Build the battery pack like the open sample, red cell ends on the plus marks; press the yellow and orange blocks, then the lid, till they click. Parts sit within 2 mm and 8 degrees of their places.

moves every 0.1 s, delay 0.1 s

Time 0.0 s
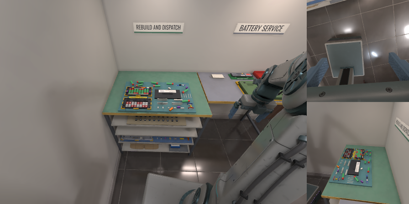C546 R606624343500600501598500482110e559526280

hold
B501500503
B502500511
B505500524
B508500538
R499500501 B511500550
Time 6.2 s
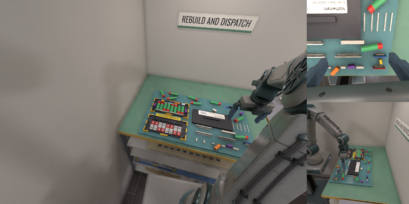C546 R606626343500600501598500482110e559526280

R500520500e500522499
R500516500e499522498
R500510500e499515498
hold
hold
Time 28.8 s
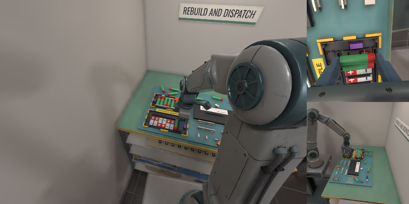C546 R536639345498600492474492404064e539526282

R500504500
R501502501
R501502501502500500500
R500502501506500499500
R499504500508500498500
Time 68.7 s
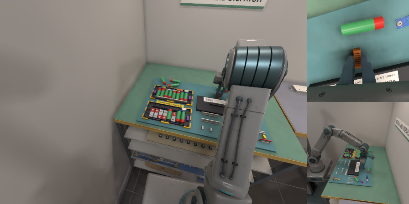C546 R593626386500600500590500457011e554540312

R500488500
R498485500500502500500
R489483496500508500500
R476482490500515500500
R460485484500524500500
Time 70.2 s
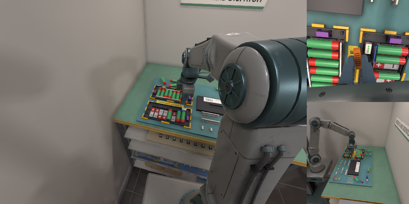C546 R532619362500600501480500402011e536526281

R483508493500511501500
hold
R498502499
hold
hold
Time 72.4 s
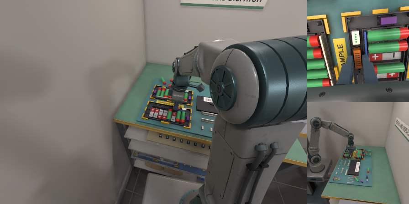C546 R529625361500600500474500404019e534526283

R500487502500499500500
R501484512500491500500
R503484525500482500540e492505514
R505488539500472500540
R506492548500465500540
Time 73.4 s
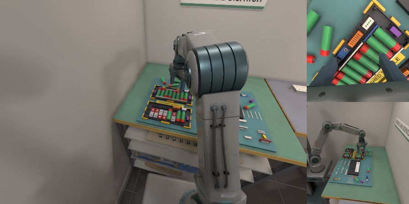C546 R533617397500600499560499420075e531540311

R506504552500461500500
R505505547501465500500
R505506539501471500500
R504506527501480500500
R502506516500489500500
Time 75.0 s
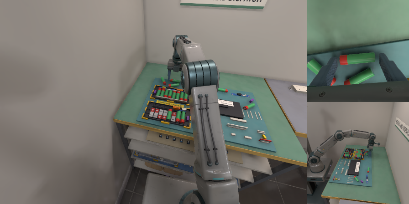C546 R536625420500600500594500467075e535559332

hold
hold
R500500500500500500480
hold
hold
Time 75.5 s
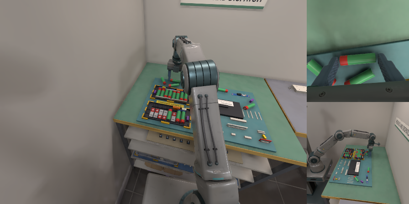C546 R536625420500600500594500467064e535559332

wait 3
R501497500
R501493500
R500488500
R499484498500501500500
R498482487500508500500
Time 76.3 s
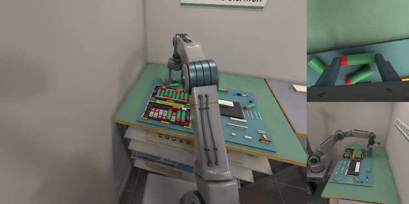C546 R536621419500600500594500467064e535558331

R497481473500516500500
R493483455500527499500
R491487442499535498500
R490492434498539498500
R491495433498540499500
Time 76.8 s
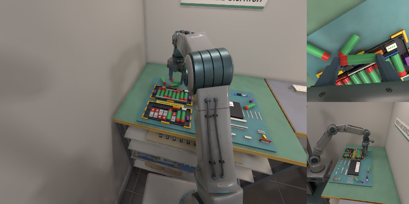C546 R532614397502600499569498427064e531540311

R490499433498541499500
R490500432497541499500
R490502433497540500500
R491504435497539500500
R491506443497535500500
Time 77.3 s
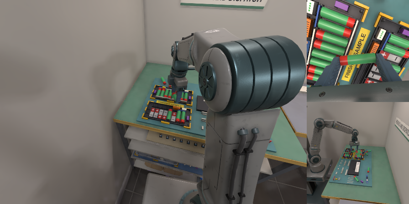C546 R527615360499600493499493400064e533527284

R492507453498529500500
R495508468499520500500
R498507481499511500500
R499505493499505500500
R499502498
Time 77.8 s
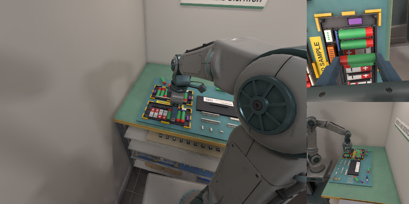C546 R525619348497600492474492404064e538524273

hold
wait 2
R500501501
R500503501
R500504500
R500505500
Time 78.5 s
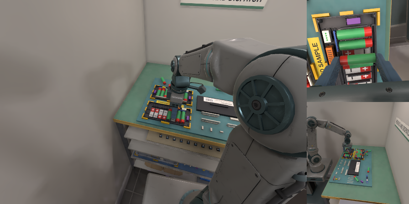C546 R525620348497600492474492404064e538524274

R500505500
R500505500
R500504499
R500504500
R500503501
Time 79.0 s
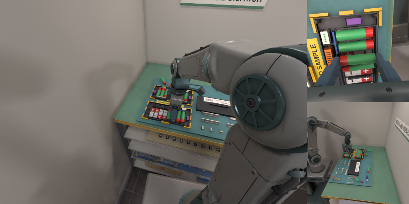C546 R525622348497600492474492404064e537524275

R501502502
R501502501502500500500
R500503500506500499500
R500504500508500498500
R500504500
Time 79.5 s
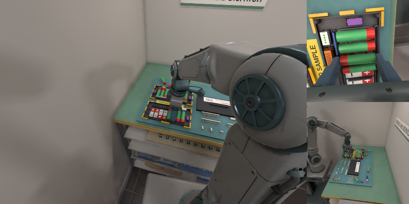C546 R525624348499600499474498404064e538524273

R500505500502500499500
R500506500
R500506500
hold
hold
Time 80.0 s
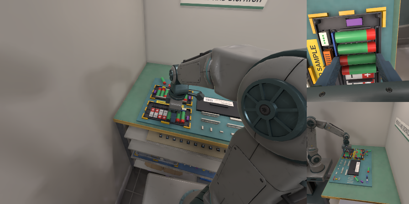C546 R525625348500600500474500403064e538524273

R500502500
R500501500500500500510
R500500500500500500504
R500499500
R500494501
R502488501
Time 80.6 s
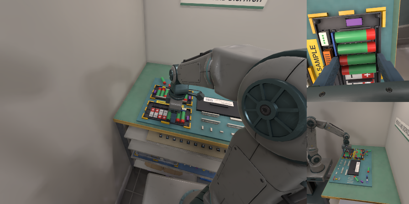C546 R525624348500600500474500403068e539524272

R513485505
R527487510500499500460
R542490516500499500460
R552493521500499500483
R557495524
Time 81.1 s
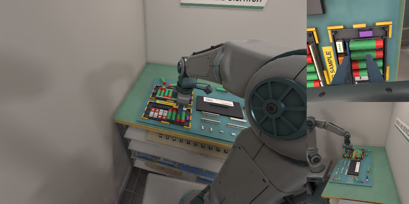C546 R540618354499600500475500403021e540524274

R559497524500499500500
R559498523500499500500
R559499523e498510535
R559499524500499499500
R558500524500498499500
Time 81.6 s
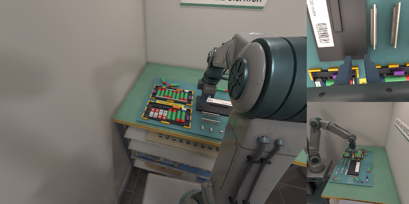C546 R570617367499600500476500403021e540528290

R559500524
R559501524500499500500
R559502524500499500500
R559503524
R558503523500499499500
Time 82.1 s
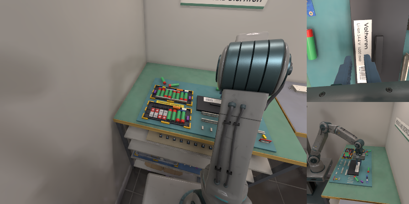C546 R597618377499600500479499402021e549538310

R557504523500499499500
R550505520
R541506517501499500500
R528505512
R517505507
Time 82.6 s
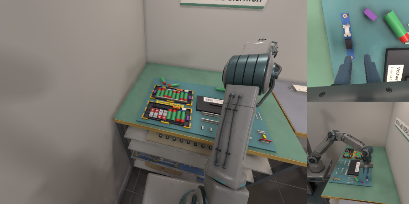C546 R623620388499600500480500402021e564552323

R507503503
R502501501
hold
hold
hold
R500506500
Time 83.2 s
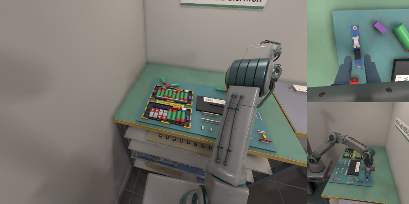C546 R625621389500600500480500402021e566553324

R500511500
R500514500
R500512500
R500509500
R500506501
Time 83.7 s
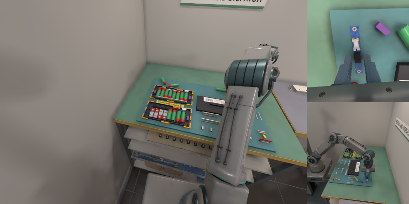C546 R625627389499600500480500402021e566554325

hold
hold
R500499499500500499486
hold
hold
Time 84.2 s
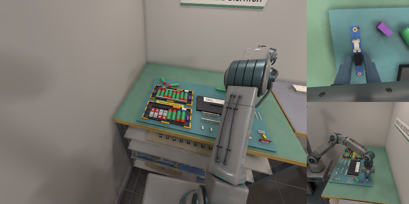C546 R624627389500600500480500402011e565554325

hold
hold
R500500500
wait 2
R500497500
R500493500
R500488500
R498485500500498501500
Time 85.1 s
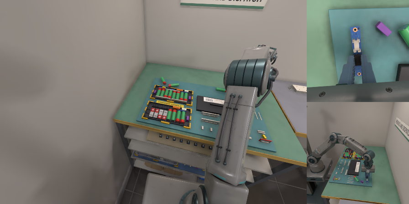C546 R625625389500600500480500402011e565553325

R488484498500490501500
R476485495500481500500
R461487491500470500500
R453490489499463500500
R448493489499459500500
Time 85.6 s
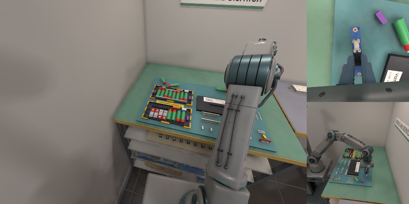C546 R611618386500600500518500402011e558544317

R447495489500458500500
R447497488500458501500
R447497488499458501500
R447498489499458500500
R447499489500458500500
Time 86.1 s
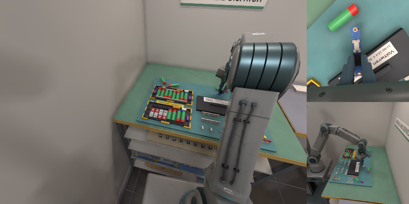C546 R587616381500600500575500434011e550534303

R447499489500458500500
R448500489500458500500
R447500489499459500500
R447500488499459501500
R447501489500458501500
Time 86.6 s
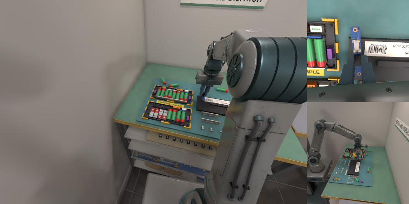C546 R557616374500600500600499508011e544529292

R448502489500458501500
R448502489500458500500
R447502489500458500500
R447503489500458500500
R448504489500460501500
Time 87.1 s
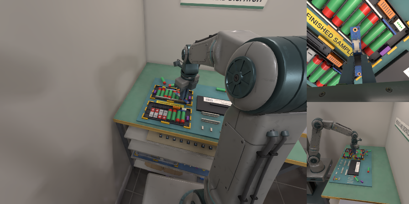C546 R533617369500600501573499568011e541527287

R455506490499464501500
R463506492500470500500
R475506495500479500500
R484505497500488501500
R493504498500495501500
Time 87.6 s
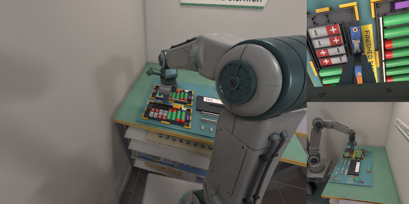C546 R514620365500600501529499596011e538527287

hold
hold
R500499500500500500500
hold
R501501500
R502503500499500500500
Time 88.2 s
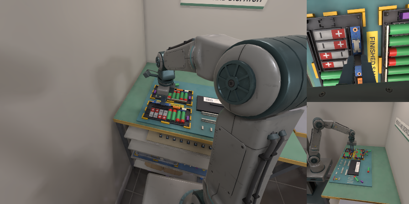C546 R513620365499600501526500597011e538527287

R502505500
R501505500
R500505500
R500505500
R500505500
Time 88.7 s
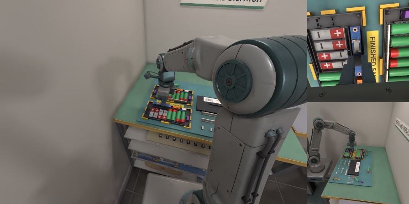C546 R513623365499600500526500597011e538528288

R500505500
R500505500
R500505500
R500504500
hold
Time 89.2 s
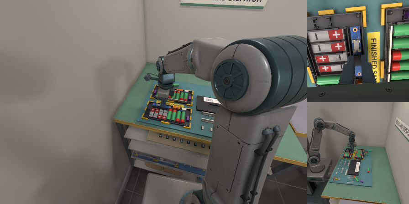C546 R513626365499600500526500597011e537528290

hold
R500500500500499500510
R500500500500499500504
hold
R500494500
R501487502
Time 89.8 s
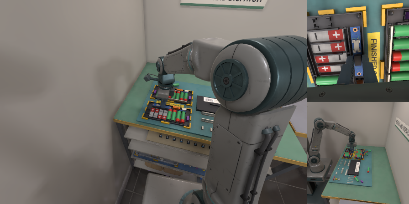C546 R513625365499600500525500597015e537528289

R501483513500497500500
R502483526500493500540
R502487543500488500540e494513530
R503491555500485500540
R503496562500484499531
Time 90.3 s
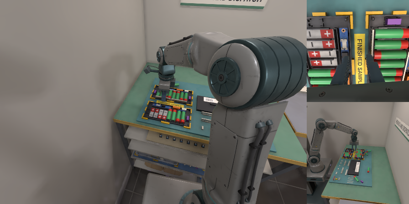C546 R514617380499600500511500599055e536532299

R504499564500483499500
R503500563501483500500
R503503562501483500500
R503505554501486500500
R502507545500488500500
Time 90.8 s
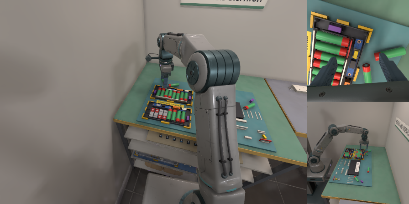C546 R516617408500600499485500599075e535551326

R502507530500492500500
R501507518501495500500
R500503508
hold
hold
